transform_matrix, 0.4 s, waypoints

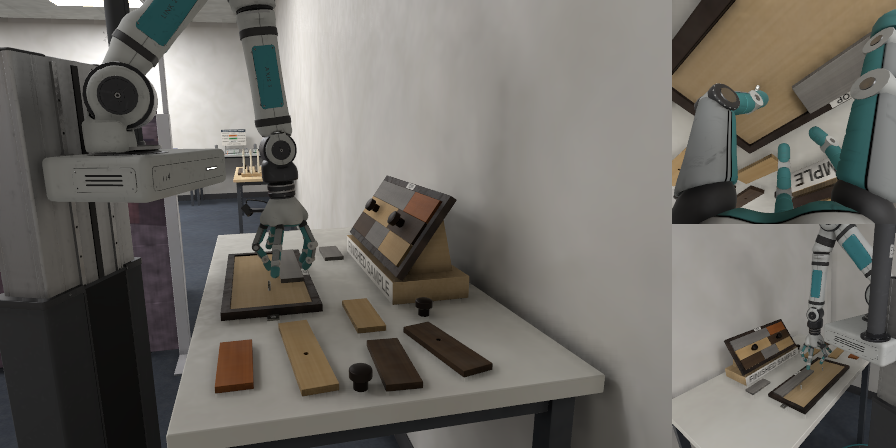R 331 143 72, 5 2 -100, 93 37 5, 69, tips 0 -43 147, 113 -36 129, 25 34 147, -25 34 147, -113 -36 129. Base. Camera 622 -797 364, -18 96 -21, 98 18 -2
matrix: -0.372 0.927 0.047 0.331 0.928 0.372 0.021 0.143 0.002 0.051 -0.999 0.072; gripper: 0.069; thumb: 0.000 -0.043 0.147; index: 0.113 -0.036 0.129; middle: 0.025 0.034 0.147; ring: -0.025 0.034 0.147; little: -0.113 -0.036 0.129
base: 0.000 0.000 0.000

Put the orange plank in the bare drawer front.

matrix: -0.366 0.930 0.028 0.364 0.931 0.365 0.011 -0.005 0.000 0.031 -1.000 0.072; gripper: 0.072; thumb: 0.000 -0.044 0.147; index: 0.112 -0.037 0.130; middle: 0.027 0.036 0.147; ring: -0.026 0.035 0.147; little: -0.112 -0.036 0.129
